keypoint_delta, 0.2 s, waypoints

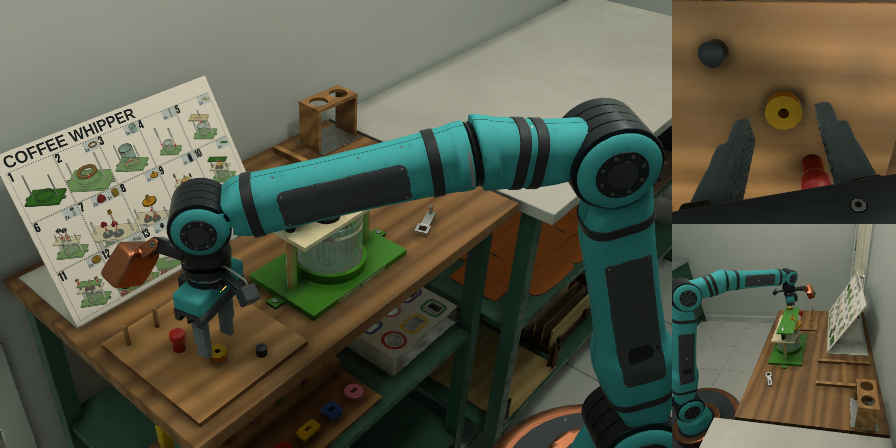R -180 795 830, 0 100 0, -47 0 -88, 46. Base. Camera 847, 0 58 82, 100 0 0

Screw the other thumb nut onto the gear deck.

R500505500499499500499499500 B500500500
